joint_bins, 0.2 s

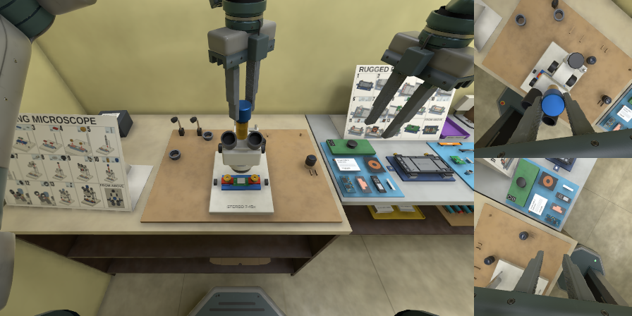R joints 142 56 -122 119 -61 89 127, 466 -324 301, 0 0 -100, -95 -30 0, 39. L joints 115 15 -88 99 115 -94 -50, 514 -13 312, 1 0 -100, 71 -71 1, 43. Torso joints 618. Base. Head 0 48. Camera 133 -2 562, 67 0 -74, 0 -100 0

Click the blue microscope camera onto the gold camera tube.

128 128 128 128 128 128 128 77 126 128 127 129 126 129 129 61 128 128 128 128 128 128
